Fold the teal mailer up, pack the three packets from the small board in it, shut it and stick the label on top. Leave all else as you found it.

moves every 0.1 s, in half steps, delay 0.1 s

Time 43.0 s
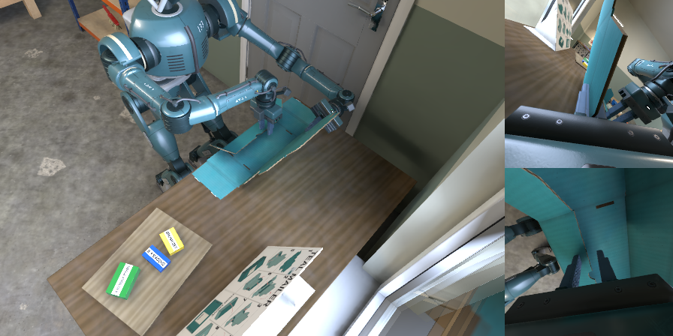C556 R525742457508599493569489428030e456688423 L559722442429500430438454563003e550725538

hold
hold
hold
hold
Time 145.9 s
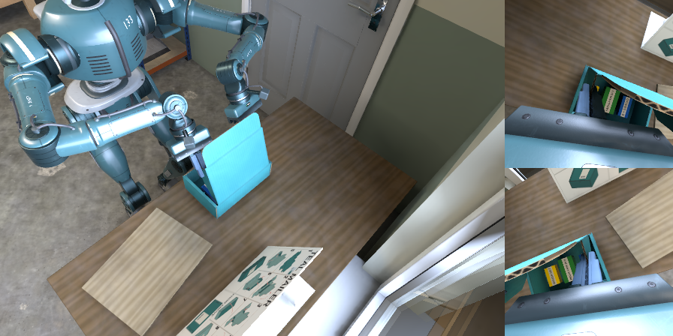C556 R474710388536583458418506443002e389662373 L512709424541583463439495421002e512677516

R485526515473496479500 L483526515477506477500
R485528515473496479500 L483528515477506477500
R485528513473496479500 L483528515477506477500
R488530511473496481500 L485530513479506475500
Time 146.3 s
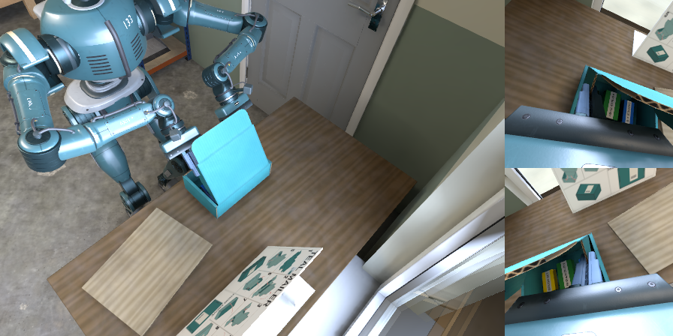C556 R470716391550566444421508440002e388666373 L509715427555566448436493423002e511683525

R492532508471496481500e514528509 L488532511479506475500
R492532506471496481500e519526513 L488534509477506475500
R492532508471498483500 L488532509479506475500
R494526506475498485500 L490528508483506479500e489526518
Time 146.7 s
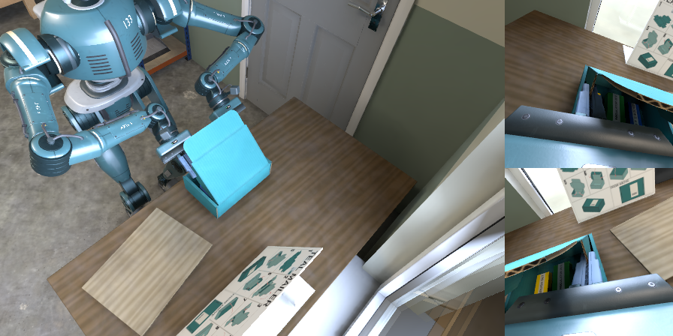C556 R468722393561544434424508435002e391673375 L508721430565543437433493426002e508692530

R496520506480498489510 L490522506487506485510
R498512502488500494507 L492514502492506492507
hold
L500502500
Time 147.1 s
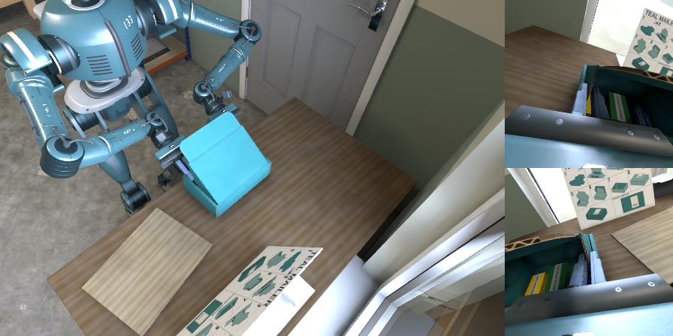C556 R467726394565531430425507434009e393677377 L506724431567531432430493428009e507694532

R500500500500500502500 L500502500
hold
hold
hold
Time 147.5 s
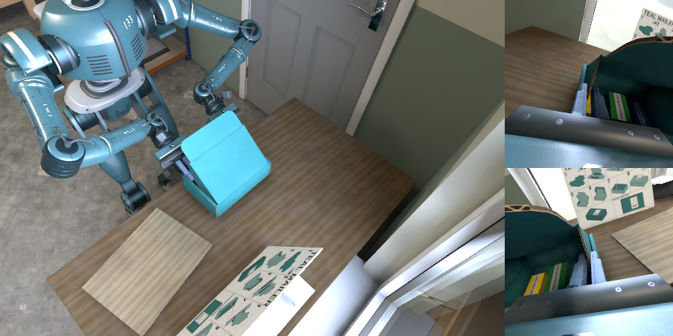C556 R467726394564531430425506434009e393676377 L506725431567531432430494429009e507694532

hold
R500500500500500500509 L500500500500500500509
hold
hold
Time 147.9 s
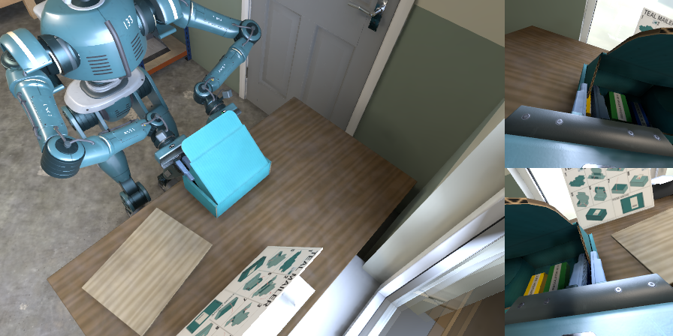C556 R467726394564531430425506434017e393676377 L506725431567531432430494429017e507694532

hold
R492498508 L492496508
R477490521 L479490521
R458486510 L475482529500500504500
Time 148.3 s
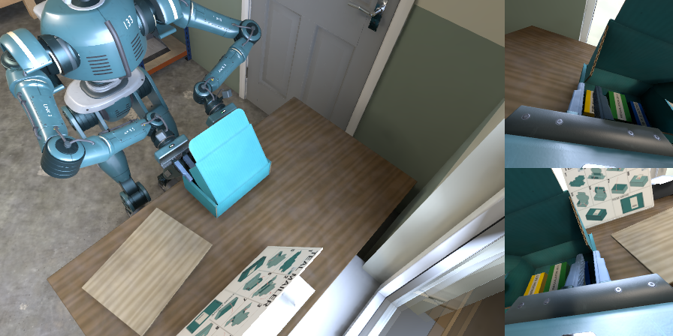C556 R466725395564531430425506434018e393677376 L505724432566531432430494429018e506694533

R441486478e457480474 L481478527500502512500
R448490458500496502500 L489482516501502522500
R474494461500488506500 L498488506501502530500
R493500472500480512497 L502492502499504534503
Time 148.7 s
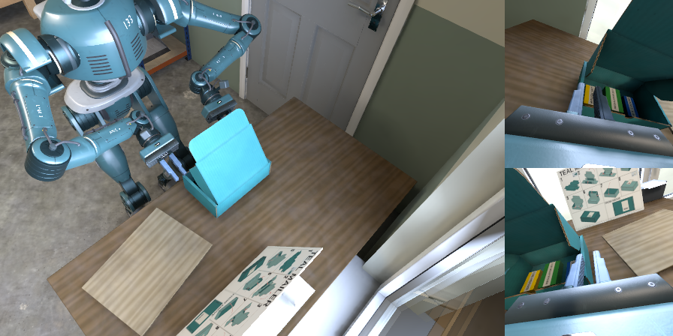C556 R455722391566532432427505432018e381671370 L501720437561539431430485430018e507690539

R505500484499474516500 L502492502499504536500
R508502490499470516500 L502490500499504536504
R510502492499468516500e451474486 L504488498499504536500
R512502494499468518500 L506488498499504536500
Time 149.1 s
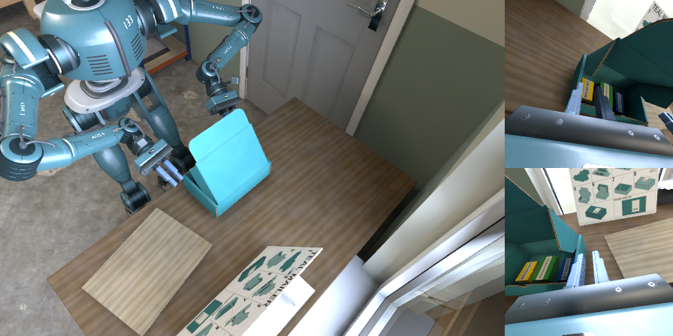C556 R456723387574539446442497418015e371664367 L501718437547553429435466432022e507683545

R514502495499468518500e456474492 L506488498499504536500
R514502495499468516496e458478494 L506488500499504536500e499472520
R514502495501468516500e466474497 L506486498499504534500
R514502495499468518497e476474499 L506486498499504534503
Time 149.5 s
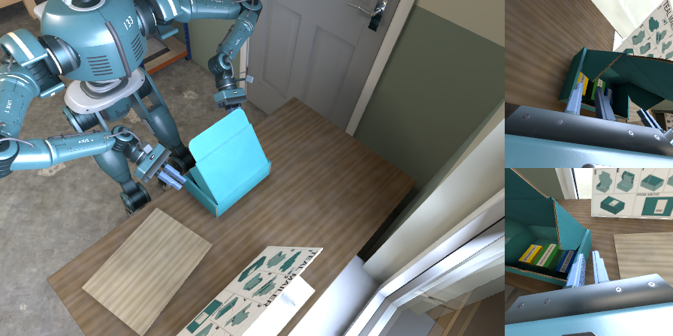C556 R459723386580549465465491407011e362659366 L503715437528562427444449435022e507677549

R514504495499468518500e478480499 L506486500499504536500
R514502495501468516500e492472504 L506484500499504536500
R514500495501468516500e504458506 L504484498499504536500
R514502497499468518500e514452509 L504486498501504536503
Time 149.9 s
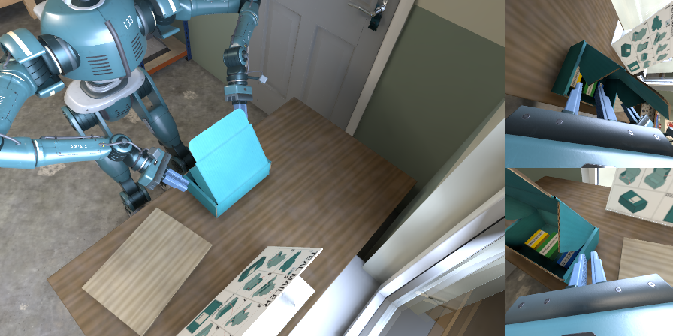C556 R462724385579560484490488401010e360652366 L504712436508566426458435437025e507673552

R514502497499468518500e527444515 L506486498499504534500
R512502496499472514503 L504486498499502530500
R508500498500480510503 L504490500499502522500
R504500498500486508503 L502494500499502516500
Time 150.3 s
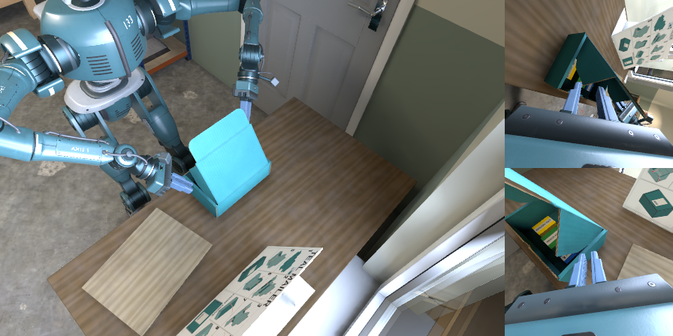C556 R465724384573568501513487402013e367640370 L505709436490566425473426438028e507673552

R500504498500488508495e525468517 L500496500499502514500
R502502498500488508500e523476515 L500494500499502514500
R506498496500490504500e517482513 L502494498500500510500
R506496496e502500500 L502498500500500506500
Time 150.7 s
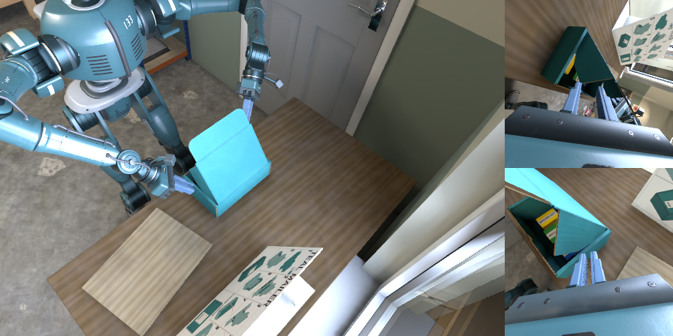C556 R466725384569572508523489403006e372634373 L505708436482564425480423439028e507673552

Re483524485 L500500500
Re469542477
Re467548477
Re469550479
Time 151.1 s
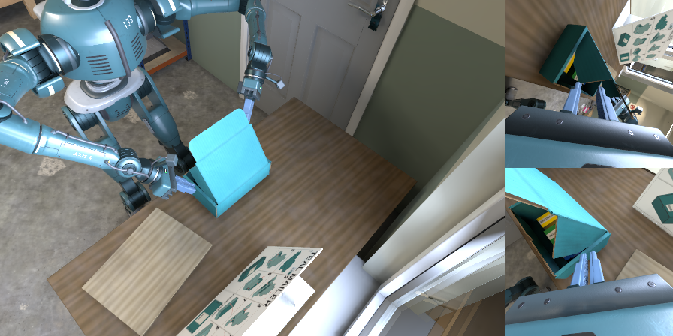C556 R466724383568573509524489404006e367642370 L505708436481564425482423439028e507673552

Re469554481
Re473554485
Re473558487
R500502500e474558489
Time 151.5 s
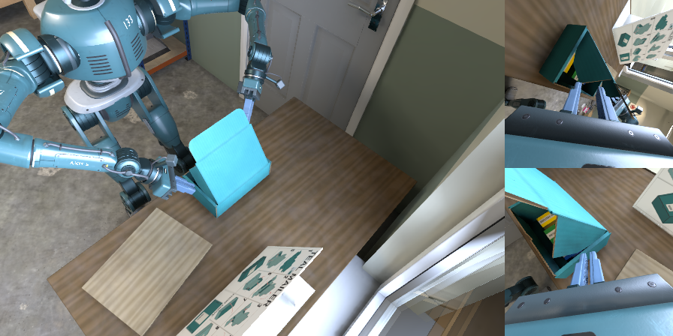C556 R466724383568573509524488404006e361654366 L505708436481564425482423439028e507673552

Re480554493
Re482552495
R500500498500496502500e490540498 L500498500500500504503
R504502496500484510500e512516500 L502490500501502518500
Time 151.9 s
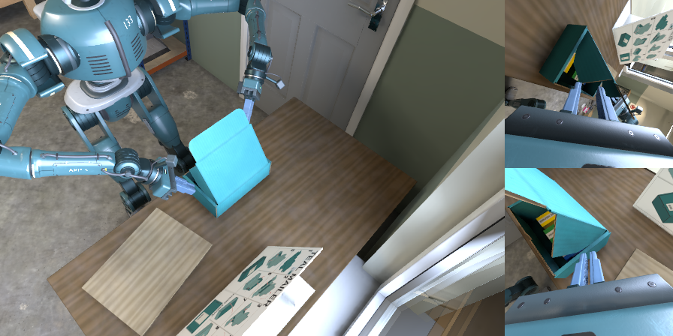C556 R466724383568573509525488404006e357665365 L505707436481564425482423439028e507673552

R510504494499472516504 L506486498501504532500
R514500495499468516504 L508482498499504536500
R510502492499468516493 L506484498499504536500
R508500492499468516500 L506480498499504534500
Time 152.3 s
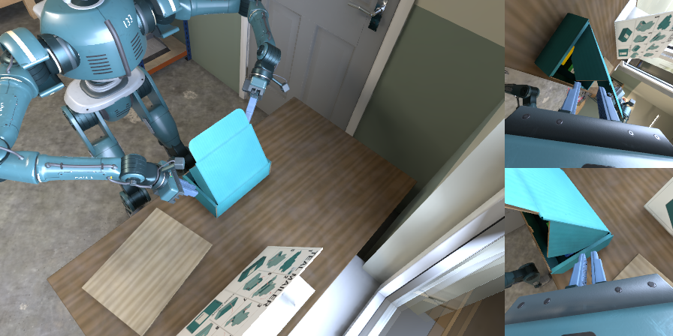C556 R468725382556580521545492411009e364666366 L506704436465557426499421439031e508675549

R510502494499468516500 L506480498499502534503
R508502494497472514500 L506480498499504536500
R506500494498480510500 L506480500497504536500
R504500496500486508500 L506480500499504534500
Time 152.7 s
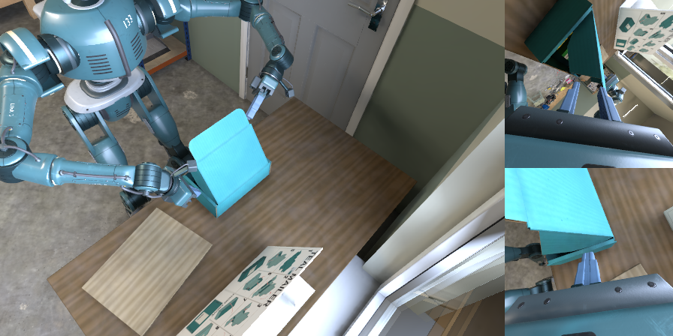C556 R470725380541585532564498423000e373667368 L507699436448544427518422440034e508678546

R502500498500490506500 L506480498499504534500
L506480498499504536500
R502500500500498500500 L506480498499504536504
L508478498499504534500e499528480
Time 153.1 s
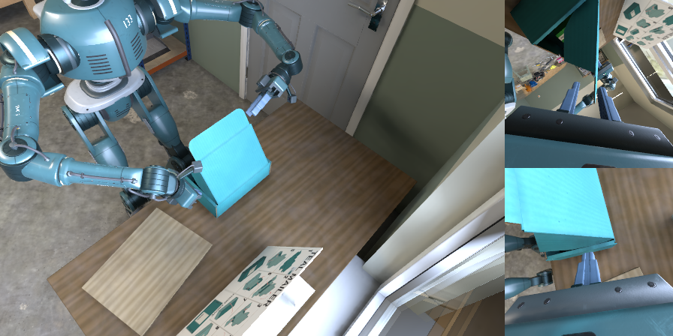C556 R470725380536587534569500427000e376667368 L508695436436528428537429440034e509681541

Re502492500 L508480498499504534500e497534478
L508480498499504534500e495534480
L508480498499502530500e495528482
L504488500499502522500e497522486
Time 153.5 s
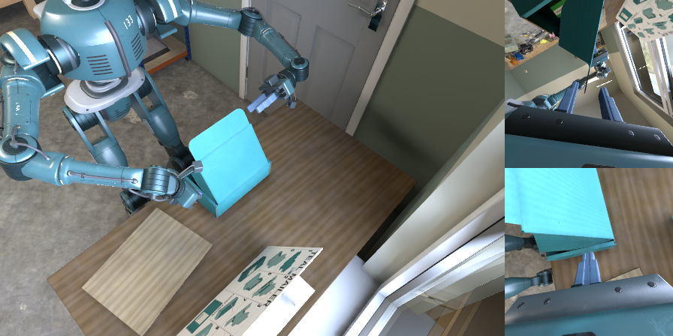C556 R470725380536587535569500428000e376666368 L510690436429510430552440439038e508688537

L502492500499502516500e496516490
L504492498500500512500e496514492
L504494498500500510500e498512492
L502498500
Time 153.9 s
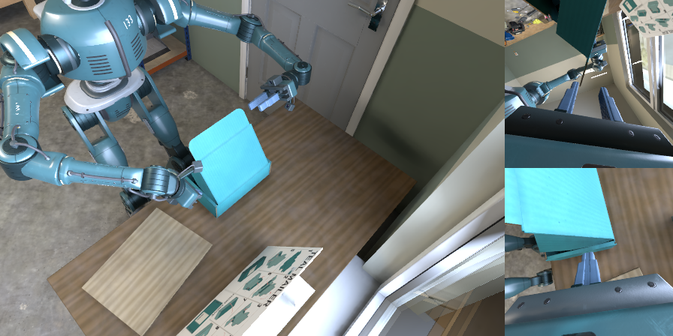C556 R470725380536587535569500427000e376666368 L511688435428501431558446439038e507691535

hold
hold
hold
R508512504 L480508499492500492500e492514510
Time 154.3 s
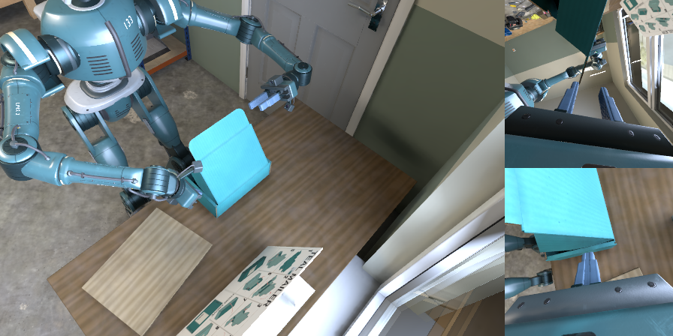C556 R470725380536586535569500427000e376666368 L511688436428500431559447439038e507691535

R514522509500498500500 L462514496485498485500e485530515
R514524509 L455512486487498487500e482538507
R508522504500498500500 L455508474492498494500e484538491
R504522500 L461502468e487532481
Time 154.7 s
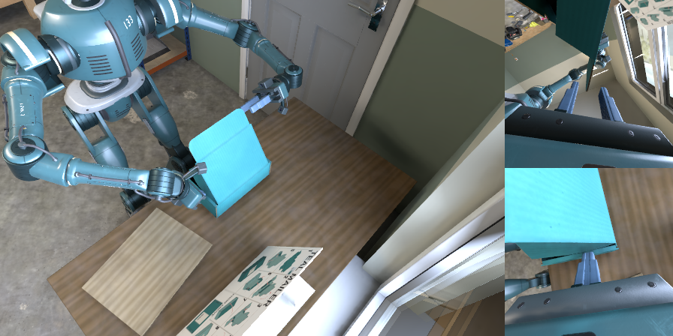C556 R473730381536586535570500428000e379669369 L502690432429500430555437445038e504698536

R502520500 L471500473e493522482
R500512500 L485500485
hold
hold
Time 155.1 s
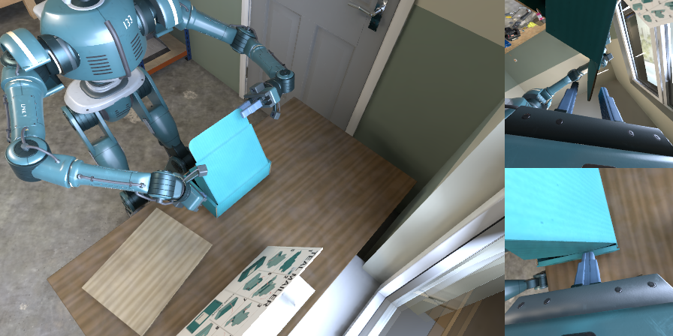C556 R473731381536586535570500428000e380670370 L498690429429500430555437445038e503701533

L500500498500500500488
hold
hold
hold
L502502500500500500487
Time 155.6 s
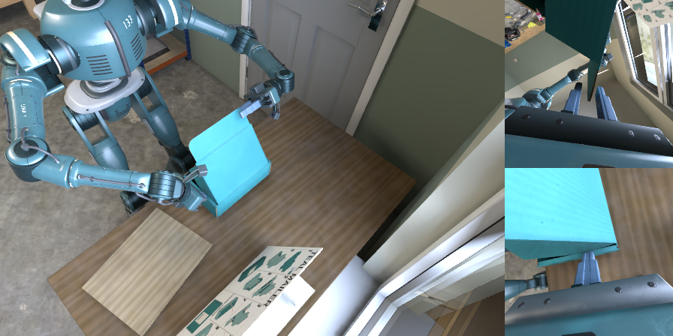C556 R473731381537586536570500428000e380670370 L498690429429500430555437445026e503701533

hold
hold
hold
L500500498500500500487
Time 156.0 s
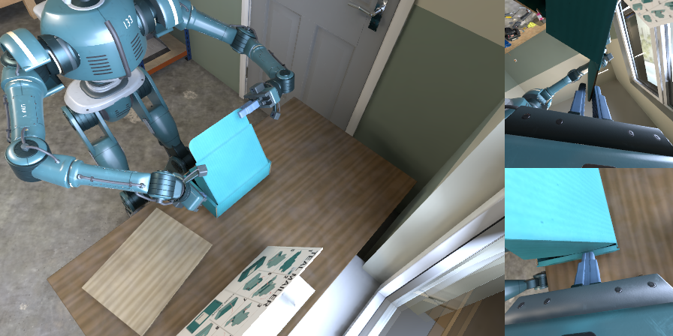C556 R473731381537586536570500428000e380670370 L498690429429500430555437445013e503701533

hold
hold
hold
L500502500
